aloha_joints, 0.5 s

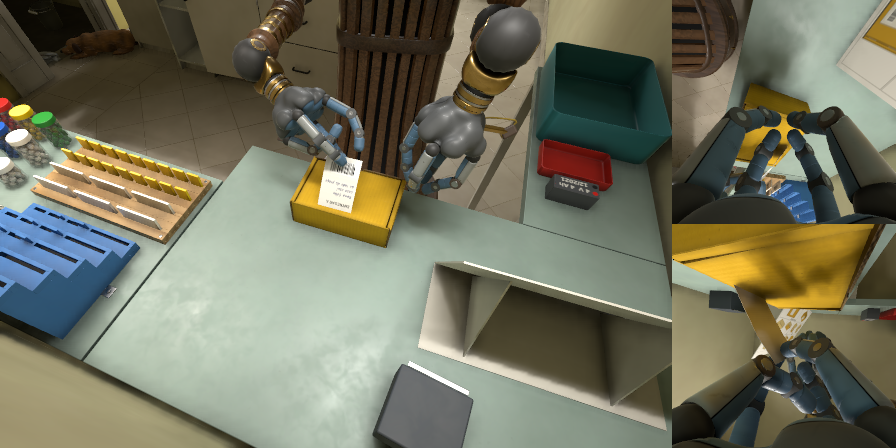R joints -17 -19 21 114 67 -62 -120, 550 -101 961, 54 74 -39, -48 66 57, 0, tips 0 35 120, 7 -1 176, 0 42 179, -8 -2 177. L joints -6 7 -8 111 13 -108 -104, 577 65 946, 9 -23 -97, 55 82 -15, 19, tips 0 19 179, 19 0 178, 0 -20 179, -19 0 178. Torso joints 527. Base. Camera 1066 -53 1463, -57 -6 -82, -12 99 1
[-0.104, 0.121, -0.137, 1.934, 0.236, -1.892, -1.814, 0.10, 0.000, 0.019, 0.179, 0.019, 0.000, 0.178, 0.000, -0.020, 0.179, -0.019, 0.000, 0.178, -0.291, -0.333, 0.365, 1.993, 1.161, -1.083, -2.103, 0.00, 0.000, 0.035, 0.120, 0.007, -0.001, 0.176, 0.000, 0.042, 0.179, -0.008, -0.002, 0.177, 0.527, 0.000, 0.000, 0.000]

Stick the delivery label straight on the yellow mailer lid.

[-0.181, 0.228, -0.194, 1.796, 0.194, -1.925, -1.700, 0.10, 0.000, 0.019, 0.179, 0.020, 0.000, 0.178, 0.000, -0.019, 0.179, -0.020, 0.000, 0.178, -0.286, -0.399, 0.321, 1.934, 1.219, -0.997, -2.213, 0.00, 0.000, 0.035, 0.120, 0.001, 0.000, 0.172, 0.000, 0.042, 0.179, -0.001, -0.002, 0.172, 0.527, 0.000, 0.000, 0.000]
